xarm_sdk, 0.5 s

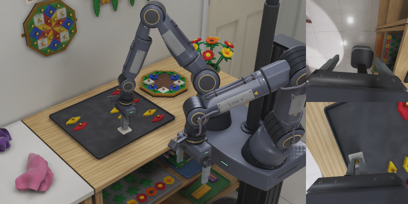R 321 -426 63, 9 -1 -100, -12 -99 0, 11. L 423 141 280, 0 0 -100, 0 -100 0, 110. Base. Camera 1109 868 1189, -49 -67 -55, -81 59 0
right.set_servo_cartesian([321.4, -426.5, 63.3, -180.0, -5.0, -7.0])
right.set_gripper_position(86)
left.set_servo_cartesian([423.0, 140.7, 279.6, -180.0, 0.1, 0.0])
left.set_gripper_position(850)
base.move(0.0, 0.0, 0.0)

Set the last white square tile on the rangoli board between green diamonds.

right.set_servo_cartesian([226.2, -491.9, 90.5, -179.8, -5.0, -24.1])
right.set_gripper_position(57)
left.set_servo_cartesian([422.4, 140.8, 279.9, -180.0, 0.1, 0.0])
